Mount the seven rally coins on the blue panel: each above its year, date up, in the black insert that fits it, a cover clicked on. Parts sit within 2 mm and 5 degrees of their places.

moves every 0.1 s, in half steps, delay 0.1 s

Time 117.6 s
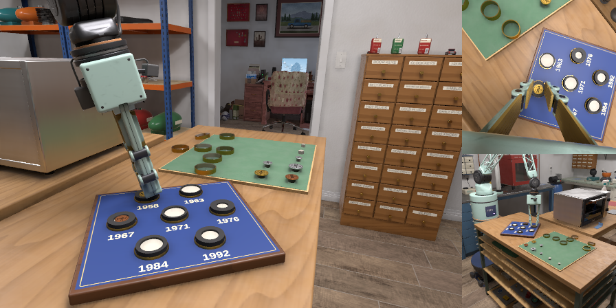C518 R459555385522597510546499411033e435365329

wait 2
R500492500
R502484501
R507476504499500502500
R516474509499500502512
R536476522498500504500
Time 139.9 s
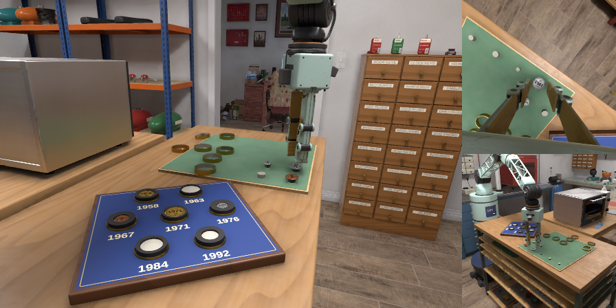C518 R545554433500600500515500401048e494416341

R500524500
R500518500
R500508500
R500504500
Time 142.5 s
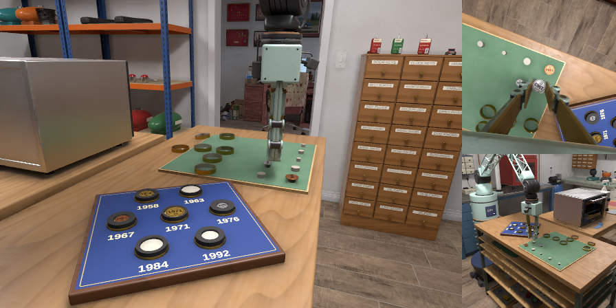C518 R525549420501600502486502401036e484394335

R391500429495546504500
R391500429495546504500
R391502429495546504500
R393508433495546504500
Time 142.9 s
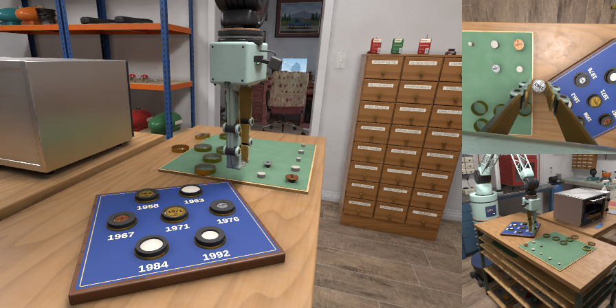C518 R500549404501600502451503413036e469376329

R401514439495542504500
R417518448495534504500
R439522462497524505500
R463522475498516504500
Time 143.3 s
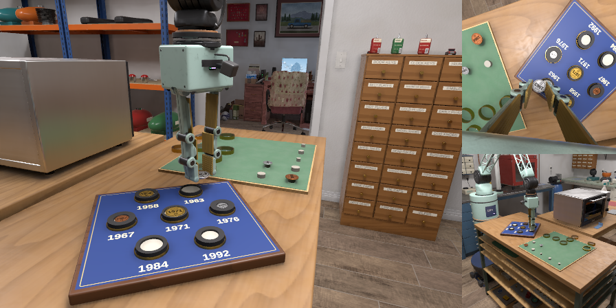C518 R483551393501600501432502427036e461371328

R483518489
R493512496499504502500
hold
hold
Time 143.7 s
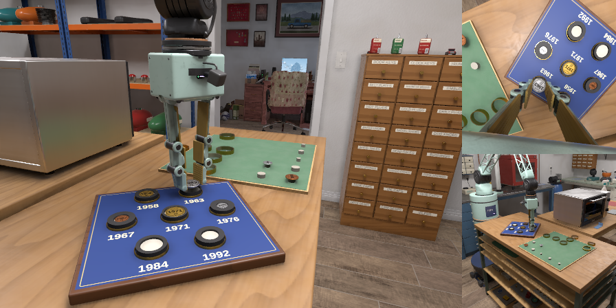C518 R480555391500600501428500431036e460371329

hold
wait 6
R500502500500500500507
R500506500
R500508500
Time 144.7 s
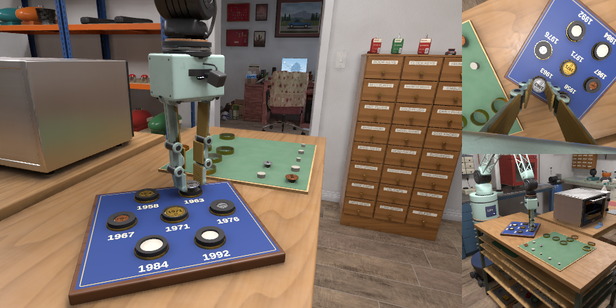C518 R480555391500600501428500431036e460372329

R500506500
R500502500
R500502500
hold
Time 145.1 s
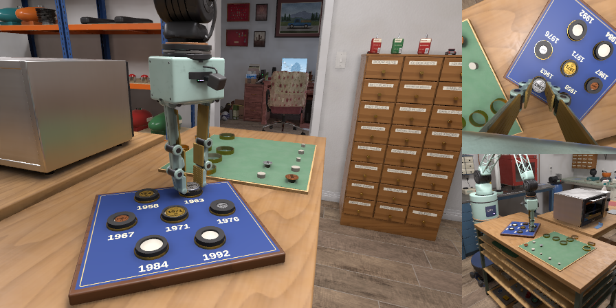C518 R480556391500600501428500431036e460372329

hold
hold
R500500500500500500510
R500500500500500500506
hold
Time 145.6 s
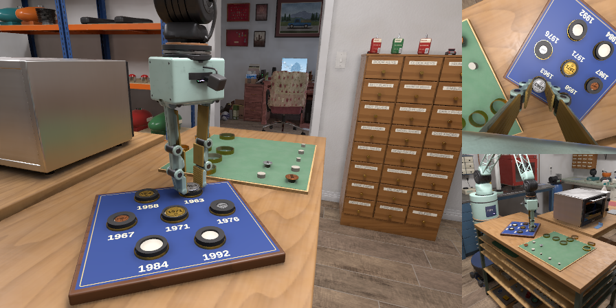C518 R480556391500600501428500431041e460372329

hold
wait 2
R500492500
R501484503
R507472508500496500500
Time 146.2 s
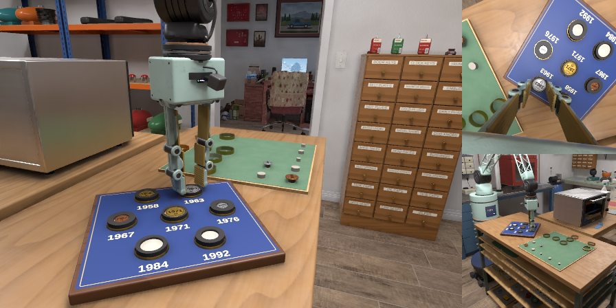C518 R480556391500600501428500431043e460372329

R515470515498490499493
R535472533498480499500
R551478553500470500500
R572490573499458502500
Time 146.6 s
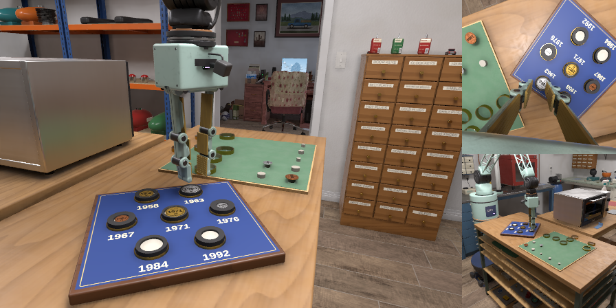C518 R484549396500600500435501424036e462372328

R585498585500450500500
R596502596501446498500
R597502598503444499500
R597504598503444499500
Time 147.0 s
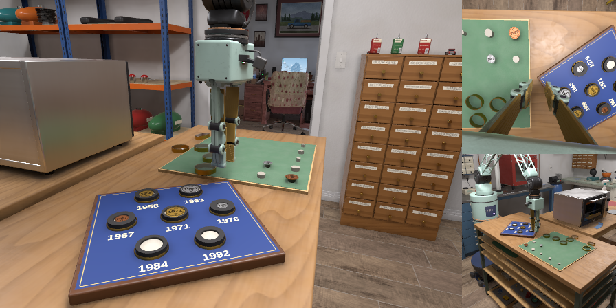C518 R502548414499600498466498406036e472386335

R594510595504446497500
R587512586506450497500
R577514576506456497500
R554514555506468497500
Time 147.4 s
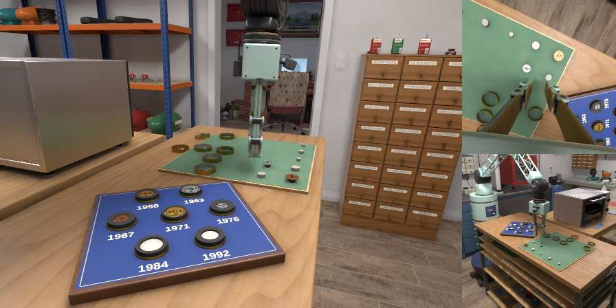C518 R518549430498600498499498400036e479401341

R534516537505480496500
R517510519
R507508508504498497500
hold
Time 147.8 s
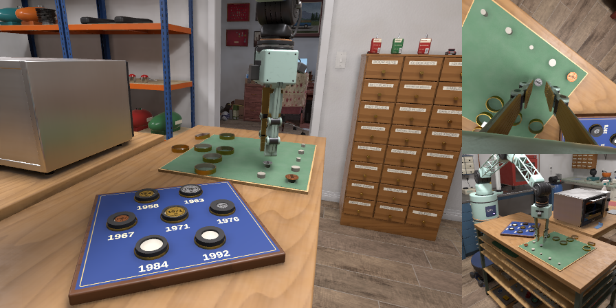C518 R526552439499600498516498401036e483413345

R500500500
R500500500503500499500
hold
hold
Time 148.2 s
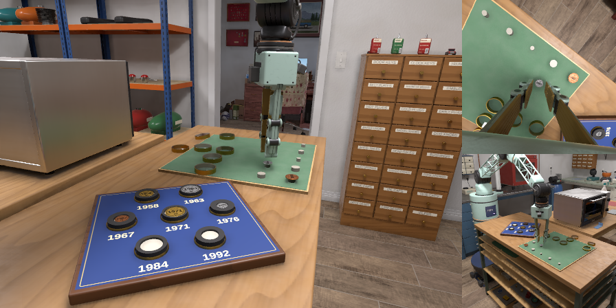C518 R526552439500600500516500401036e483411344

hold
R500510500
R500518500
R500528500
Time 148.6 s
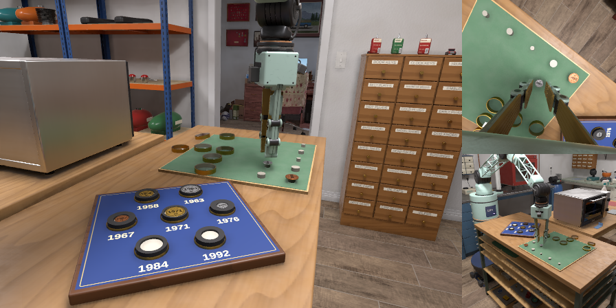C518 R527552439500600500516500401036e483412344

R500528500
R500522500
R500518500
R500510500
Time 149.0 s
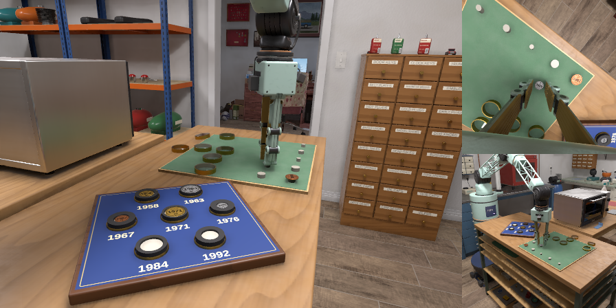C518 R527558439500600500516500401036e484415346

R500506500
hold
R500500500500500500483
hold
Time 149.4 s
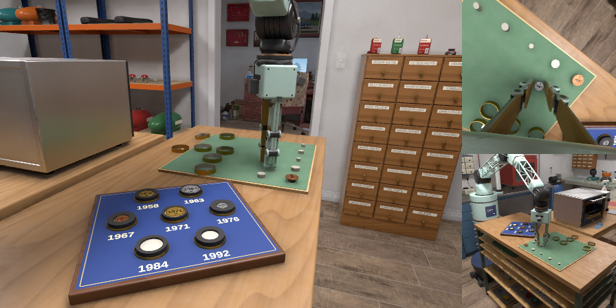C518 R527559439500600500516500401036e484416346

hold
hold
hold
hold
R500500500500500500493
R500500500500500500504
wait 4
R500490500
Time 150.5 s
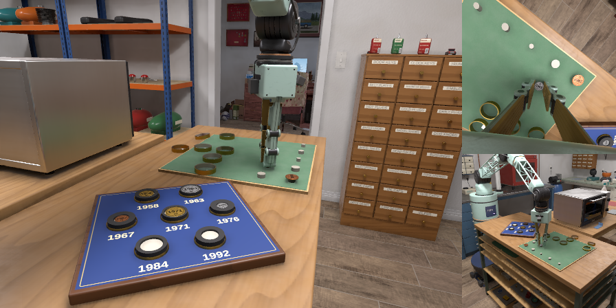C518 R527559439500600500516500401024e484416346

R499478497
R498462492500502500500
R493456480500506500500
R485456457498516499500
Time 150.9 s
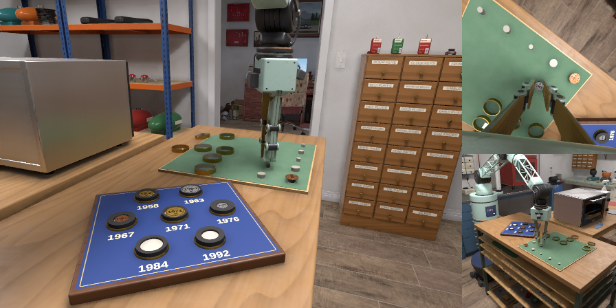C518 R526554438500600501515501401024e483412345

R475468429497524501500
R464482403497534501500
R456492385499540502500
R450498375496544503500
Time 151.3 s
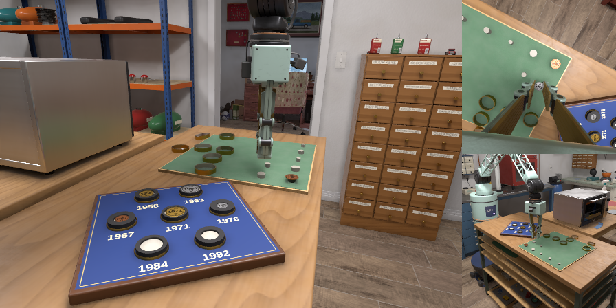C518 R519549419501600502491502400024e479390334

R452498371495544504500
R452500371494544503500
R452500371494546503500
R449500372494546503500
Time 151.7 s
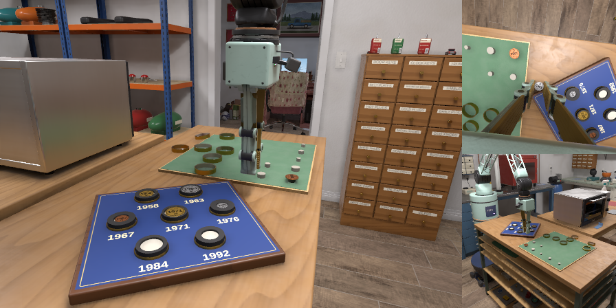C518 R509549392501600503460503408024e476372323

R451502373494544503500
R451504373494544503500
R453508374494544503500
R458514386495540504500
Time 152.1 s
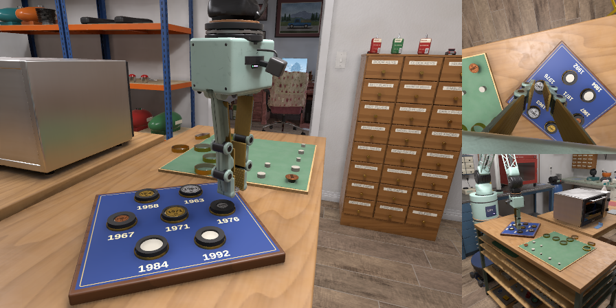C518 R501549369501600502436503423024e473363316

R464518403495534504500
R473522428494526503500
R483522456495516502500
R493518480495508502500
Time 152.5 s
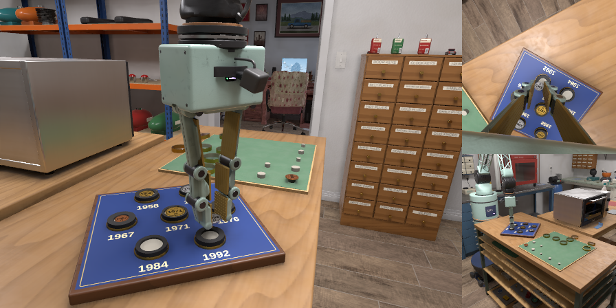C518 R494553351500600502421501439024e473358310

R498512495
R500506500
R500504500500500500500
hold
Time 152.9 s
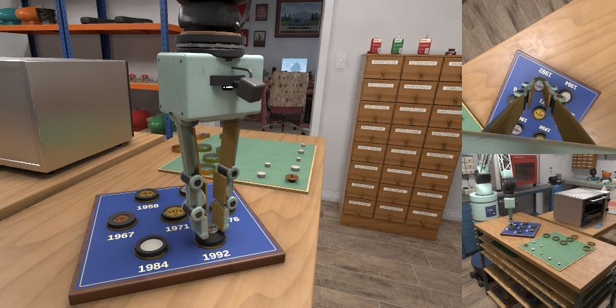C518 R493555349500600500419499441024e474360312

hold
hold
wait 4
R500502500499500502507
R499504502498500504500
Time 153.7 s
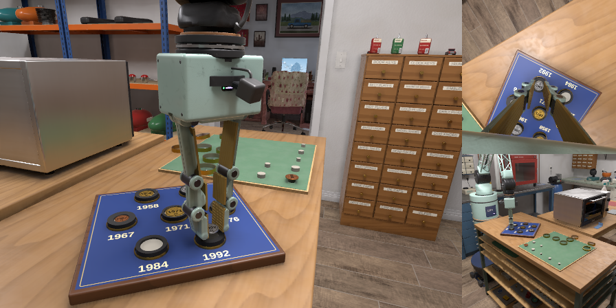C518 R493555349500600500419500441024e474360312

R500506500498500504500
R500506500
R500504500
R500502500
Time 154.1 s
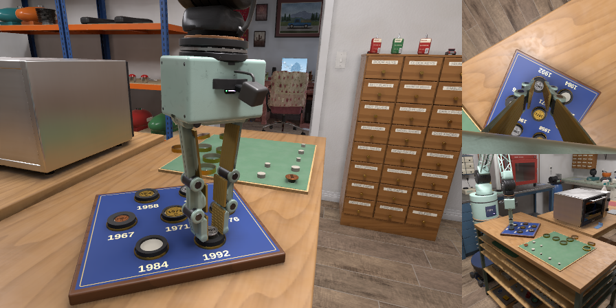C518 R493556349498600499419498441024e475361313

hold
hold
R500500500500500500510
R500500500500500500506
